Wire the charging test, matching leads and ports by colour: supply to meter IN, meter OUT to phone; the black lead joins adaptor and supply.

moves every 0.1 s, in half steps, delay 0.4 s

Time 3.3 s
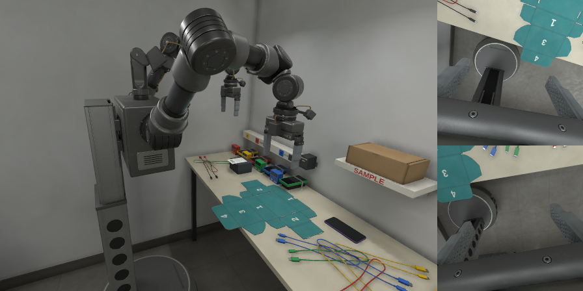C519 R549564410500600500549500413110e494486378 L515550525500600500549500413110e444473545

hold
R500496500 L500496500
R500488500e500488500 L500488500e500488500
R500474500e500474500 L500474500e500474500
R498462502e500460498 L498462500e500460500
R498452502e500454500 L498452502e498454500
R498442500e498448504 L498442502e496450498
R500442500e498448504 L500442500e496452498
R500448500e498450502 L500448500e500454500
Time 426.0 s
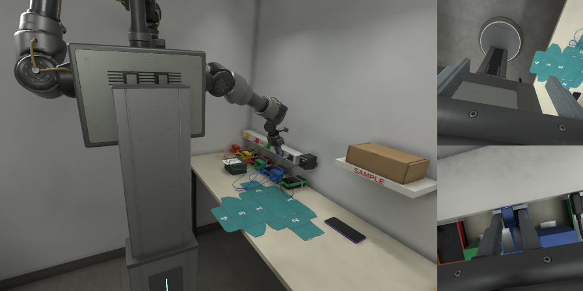C519 R601625590538591518542500409025e568545517 L433505488500600500591500541110e379418445

R496496498
R494498497
R496498498
hold
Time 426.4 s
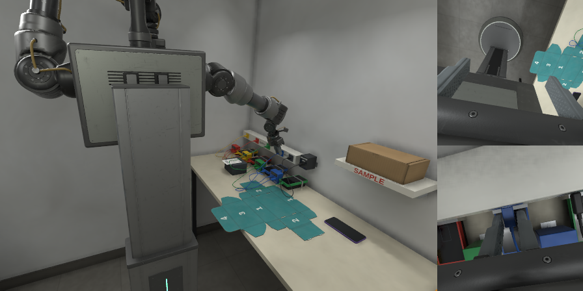C519 R601625590538591518543500410021e568545517 L433505488500600500591500541110e379418445

hold
R500500500500500500479
hold
hold
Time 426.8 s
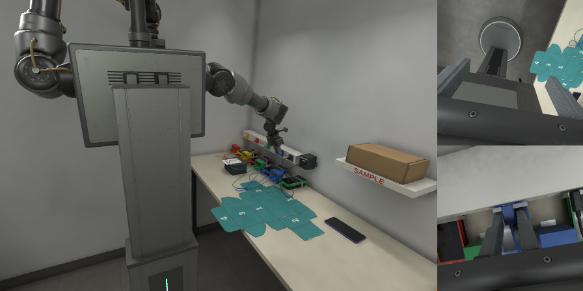C519 R600625589538591518543500410021e568545517 L433505488500600500591500541110e379418445

hold
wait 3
R500498498
hold
hold
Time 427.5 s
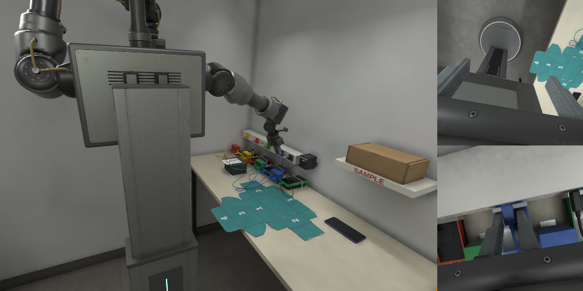C519 R600625589538591518543500410016e568545517 L433505488500600500591500541110e379418445

R502498500
R506498501
R512498503500502498500
R519498506500502496500
R527498511503502494500
R533498514505500492500
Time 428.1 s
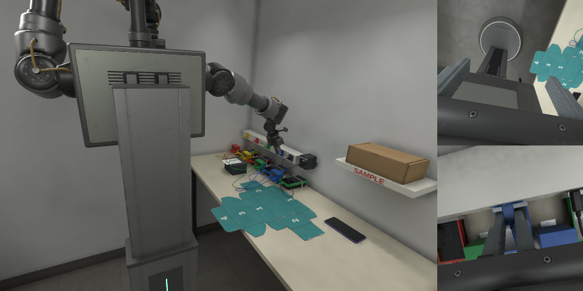C519 R600625589537591518543500410015e568544517 L433505488500600500591500541110e379418445

R534500516
R538500516505502491500
hold
R539500514
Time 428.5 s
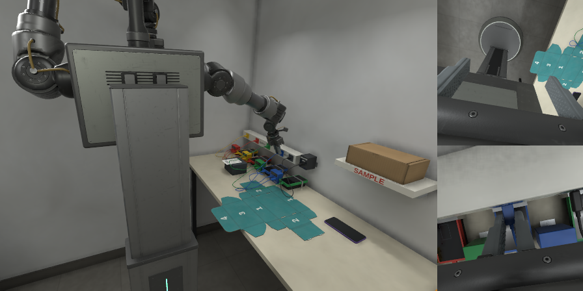C519 R600625590537591517543500410015e567545518 L431505487500600500591500541110e379418444

hold
hold
hold
R537500514
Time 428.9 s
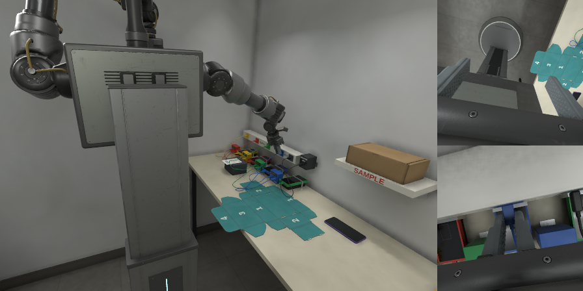C519 R600624590537591517543499410015e566545519 L431505487500600500591499541110e379418444

R533500512
R527500509505502492500
R519500506503502494500
R512498503502500496500
R506498499502500498500
R504498496
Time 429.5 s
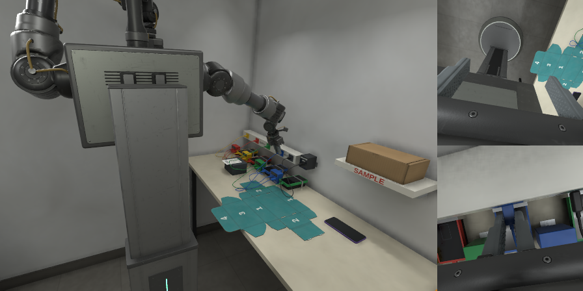C519 R601624590537591517543499410015e567545519 L431505487500600500591500541110e379418444

R500498496500502498500
hold
hold
R498498496500500500510
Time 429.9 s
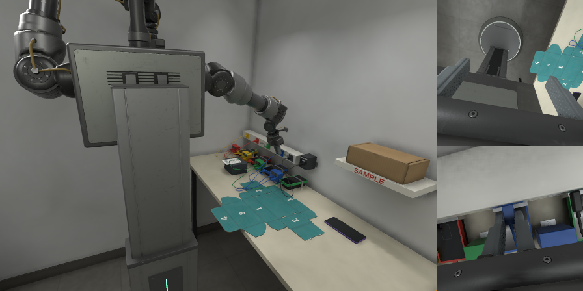C519 R601624590537591518543500410015e568544517 L432505488500600500591500541110e379418445

R498498498500500500509
hold
R500498496
R500496496
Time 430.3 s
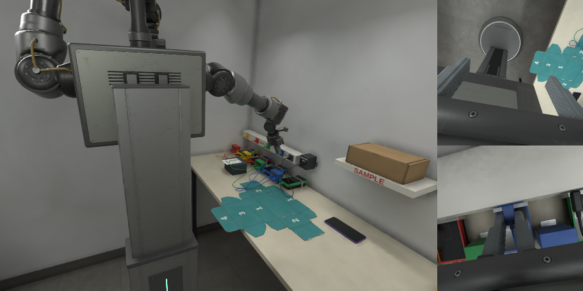C519 R601624590537591518543500410015e568545517 L433505488500600500591500541110e379418445

R496486496
R487474492
R466462478
R450458458498500502494
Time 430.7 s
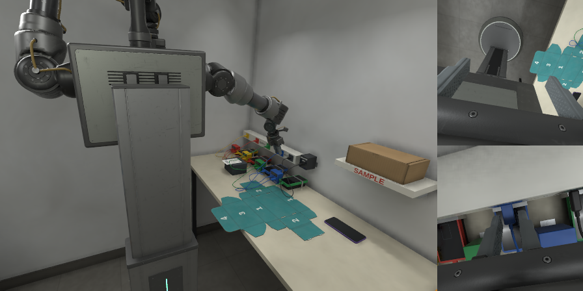C519 R601624589537591518543500410024e568544517 L433505487500600500591500541110e379418445

R453468432498500504500e541468456
R469482414497502508500
R485496404495500511500e546470433
R497502401493500511500e537494424
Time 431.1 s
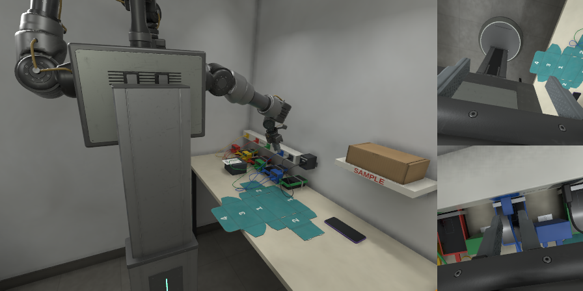C519 R596619587537591518543500410024e571543514 L433505488500600500591500541110e379418445

R508504412495500511500e528504427
R508504430495500508500e522494444
R505500456497500506500e516484468
R500500480
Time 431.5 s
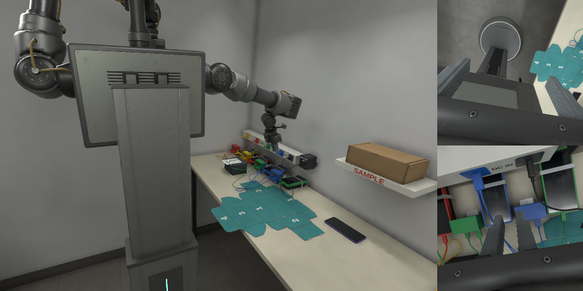C519 R591616570533593516543500410018e580536504 L432505488500600500591500541110e379418445

hold
hold
hold
hold
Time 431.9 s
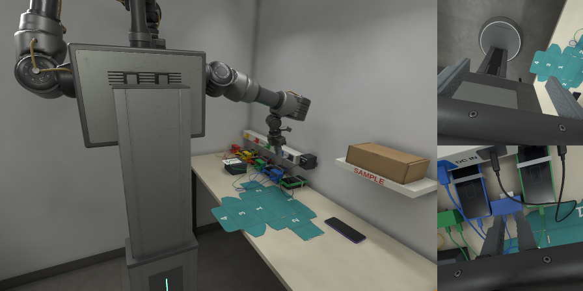C519 R592616558528595514543500410018e585535492 L433505487500600500591500541110e379418444

hold
B502500500
B508500500
B517500500
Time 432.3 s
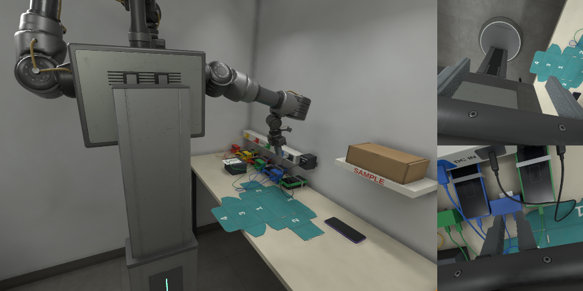C519 R592616558528595513543500410018e585535492 L433505488500600500591500541110e379418444

B527500501
B535500502
B543500502
B550500502
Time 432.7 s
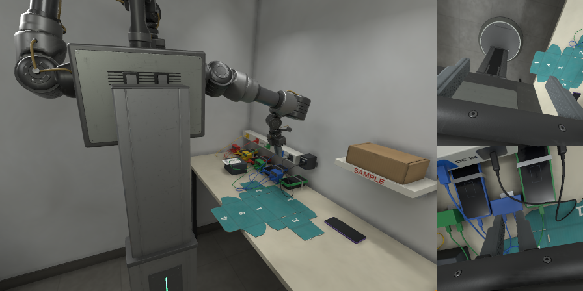C519 R592616559528595514543501409018e584535493 L432505488500600500591500541110e379418446

B557500502
B562500502
B567500502
B569500502
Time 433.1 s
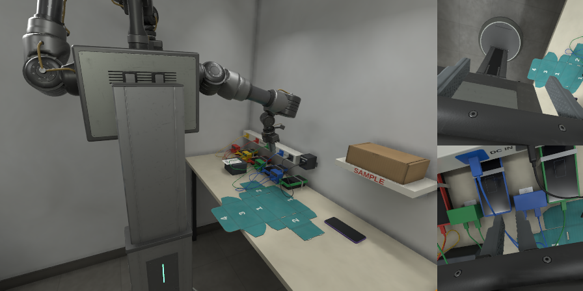C519 R585616574528595513543500410018e579535505 L425505504500600500591500541110e373418458

B571500502
B572500502
B571500502
B570500502
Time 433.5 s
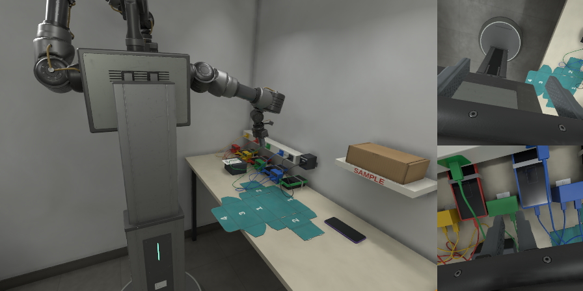C519 R573616599528595514543500410018e568535530 L414505528500600500591500542110e362418481

B566500502
B562500501
B556500501
B551500501
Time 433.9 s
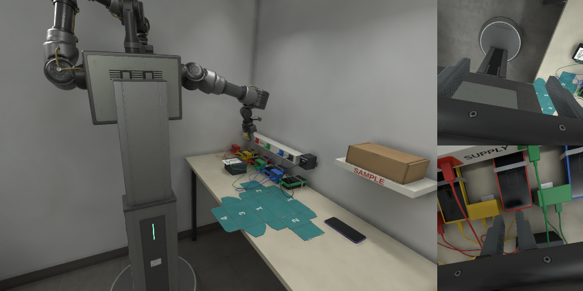C519 R561616624528595514544500410018e555535558 L402505552500600500591500542110e349418508

B542500501
B535500501
B527500501
B517500500
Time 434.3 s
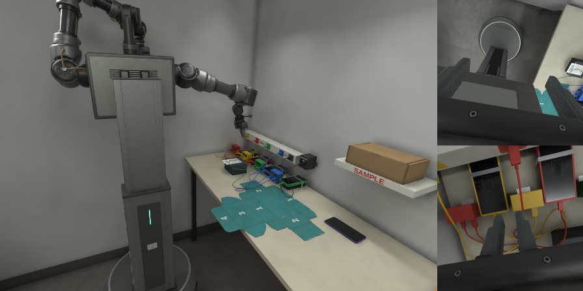C519 R548616652528595513544500410018e543535582 L389505579500600500591500543110e338418532

B508500500
hold
hold
hold
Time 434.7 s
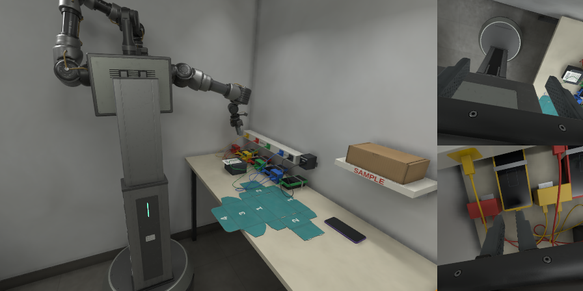C519 R542616665528595514544500410018e536535597 L383505592500600500590500543110e331418546

hold
hold
hold
hold
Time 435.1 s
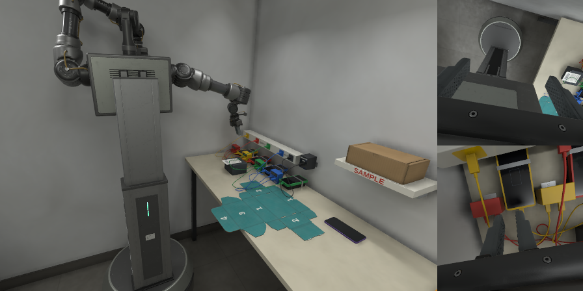C519 R542616665528595514544500410018e535535599 L383505592500600500590500543110e330418548

hold
R488504515
R476512534500502500500
R466524555
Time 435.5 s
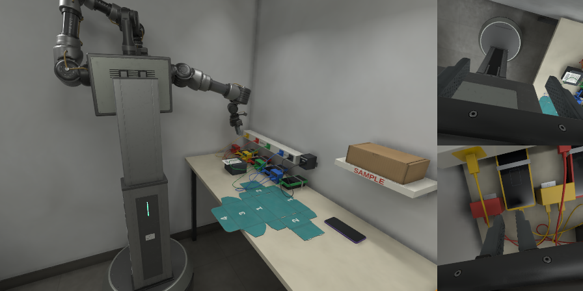C519 R542616665528595514544500410018e535535599 L383505592500600500590500543110e330418548

R461532564500504500500e464522566
R460542566e455544561
R464558556e450560549
R469572543
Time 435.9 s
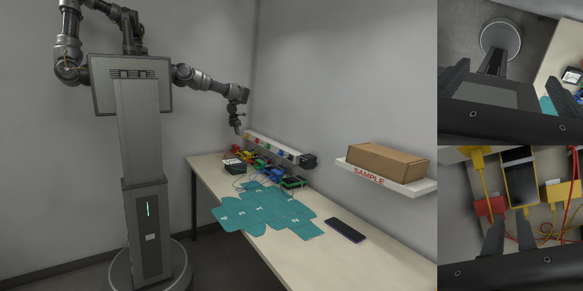C519 R540617668528595514544500410018e534535602 L383505591500600500590500543110e330418548

R481574524
R491566509
R498550500
R500532500
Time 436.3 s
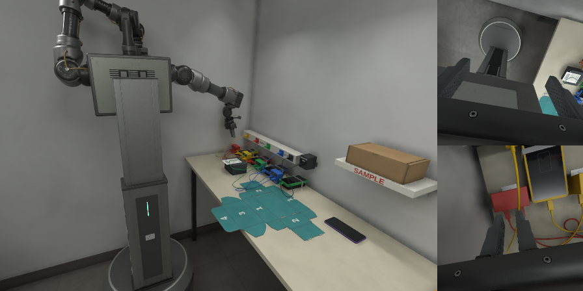C519 R532628681528595513542500409018e526542614 L383505592500600500590500543110e330418548

R500514500
hold
hold
R498512500
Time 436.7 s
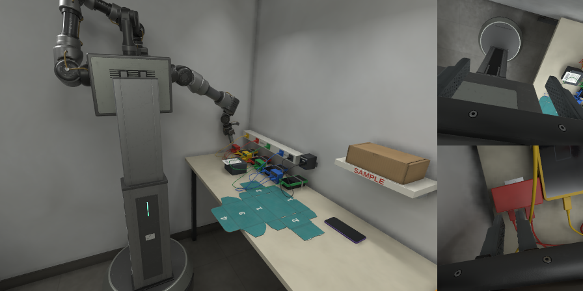C519 R530640683528595513542500409018e520551616 L383505592500600500590500543110e330418548

R496528498
R492546497
R492552497
R494546499
R496536500500500500500
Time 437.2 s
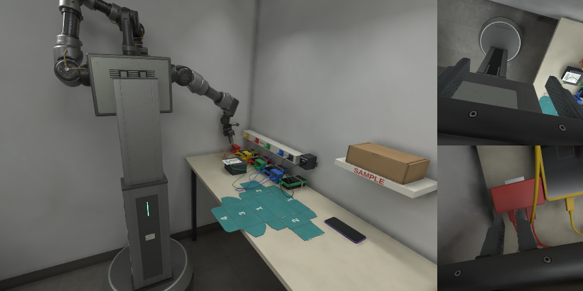C519 R530641683528595513542500409018e519553616 L383505592500600500590500543110e330418548

R498522500
R498514498
R500506500
hold
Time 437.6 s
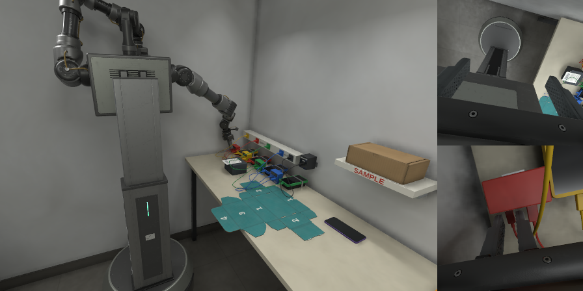C519 R529651683528595513542500409018e515558617 L383505592500600500590500543110e330418548

hold
R500500500500500500482
hold
hold
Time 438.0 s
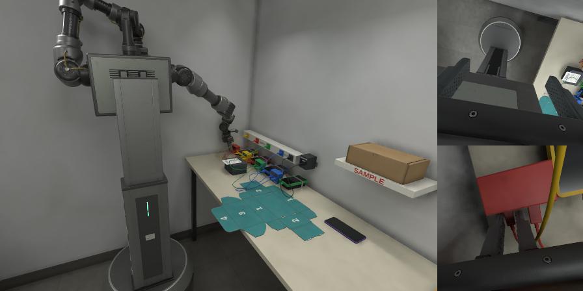C519 R528654683528595513542500409018e513560617 L383505592500600500590500543110e330418548

hold
hold
hold
R502498498
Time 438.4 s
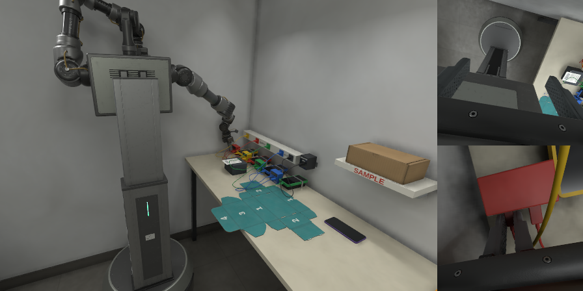C519 R528654683528595513542500409012e513560617 L383505592500600500590500543110e330418548

R504498500
R508498503500502498500
R511498505502502496500
R515498506
R515498508502500496500
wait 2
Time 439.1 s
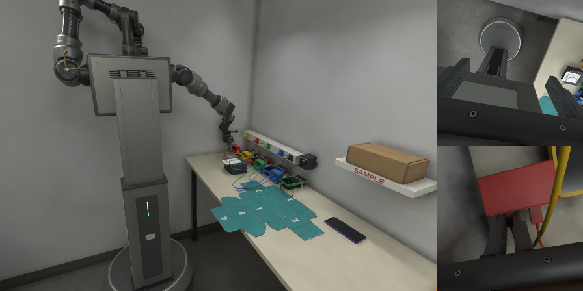C519 R528654683528595513542500409011e513560618 L383505592500600500590500543110e330418548

R513498508
R511498505
R506498503500502498500
R502498500500500500500
R498498500
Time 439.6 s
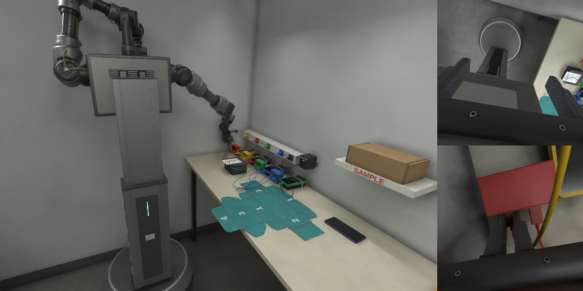C519 R528654683528595513542500409011e513560618 L383505592500600500590500543110e330418548

R496498498500500500500
hold
hold
hold
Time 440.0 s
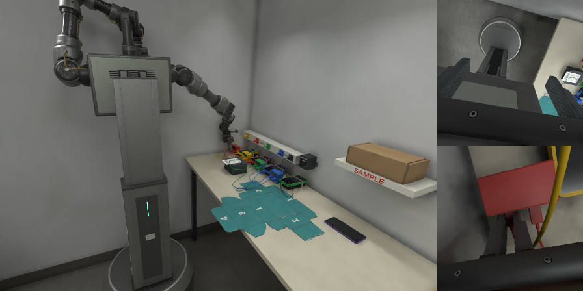C519 R528654683527595513542500409011e513560618 L383505592500600500590500543110e330418548

R496498498500500500510
R496498498500500500507
hold
hold
R502490500
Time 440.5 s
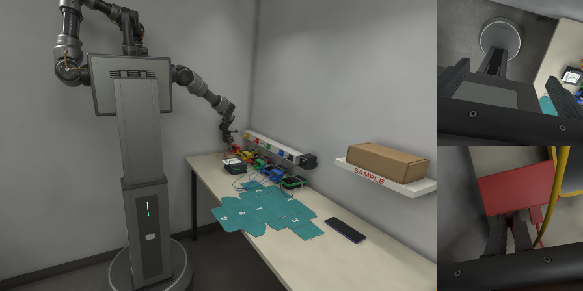C519 R528654683528595513542500409011e513560617 L383505592500600500590500543110e330418548

R502474500
R502446498
R502414498
R501390494
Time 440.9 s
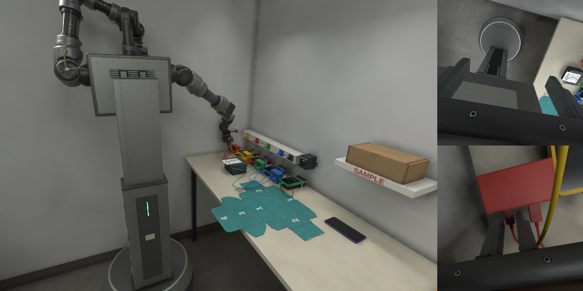C519 R528654683528595513542500409018e513560617 L383505592500600500590500543110e330418548

R497380490e545430495
R489388473498496502500e548426487
R483400456497486506500e557406476
R474424441495472508540
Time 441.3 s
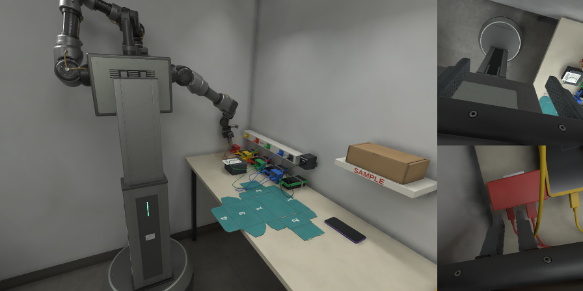C519 R528642683528595513542500409018e517555616 L383505592500600500590500543110e330418548

R469446436491460511540e545432455
R467464436489452513540e532476443
R469468434486444515530e527488441
R468468426484434514500e529474441
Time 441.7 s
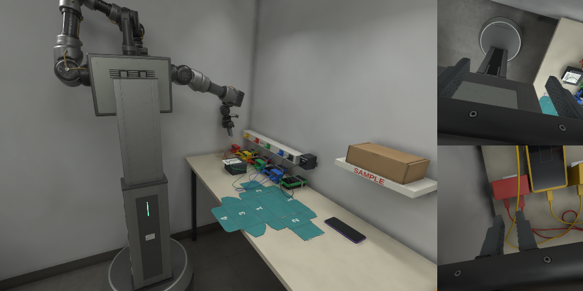C519 R526621677525596514547501412018e527541613 L383505592500600500590500543110e330418548

R471470432485438512500e523466456
R476478445487452509500e515474470
R485486468493472505500e508486483
R494494485e503496492
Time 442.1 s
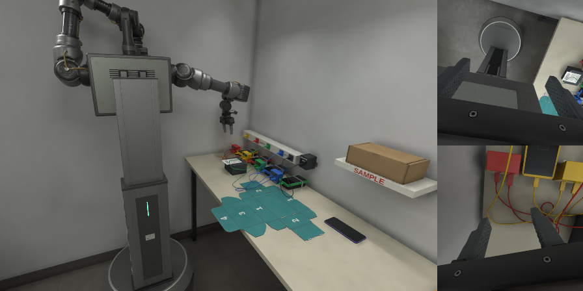C519 R520613664513598514574500433060e535532603 L383505592500600500590500543110e330418548

hold
hold
hold
hold
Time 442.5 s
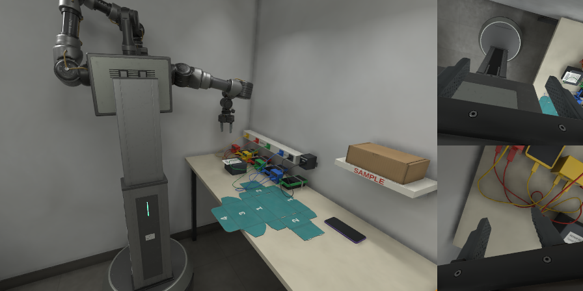C519 R516609654504599510590500457060e538527596 L383505592500600500590500543110e330418548

hold
R498500500
R496500500
hold
hold
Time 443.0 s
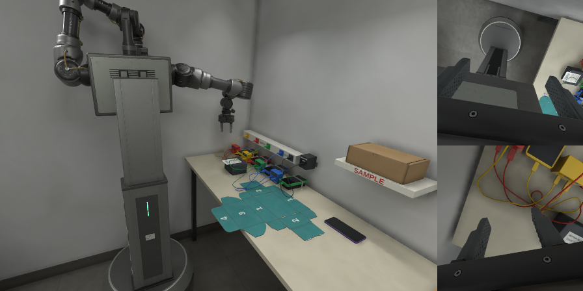C519 R517609654504599509590500457060e539527595 L383505592500600500590500543110e330418548

R500500500
hold
hold
hold
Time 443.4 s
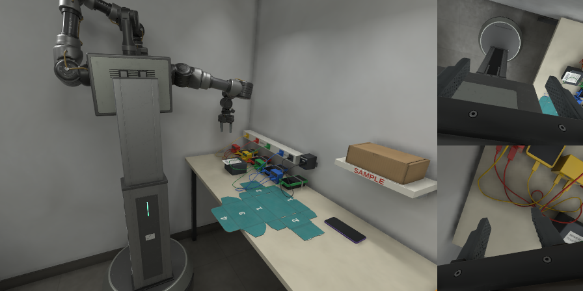C519 R516609654504599509590501457060e539527596 L383505592500600500590500543110e330418548

hold
hold
hold
hold
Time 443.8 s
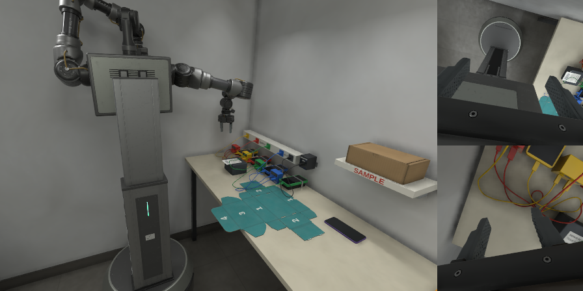C519 R516609654504599509590501457060e539527596 L383505592500600500590500543110e330418548

hold
hold
hold
hold
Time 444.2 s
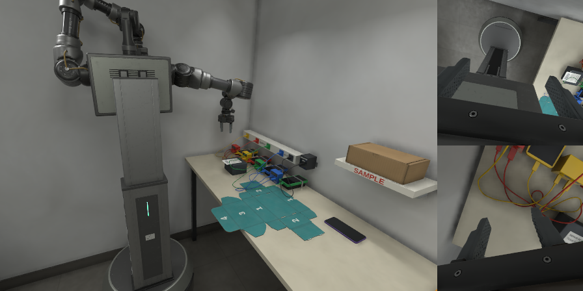C519 R516609654504599509590501457060e539527596 L383505592500600500590500543110e330418548

done
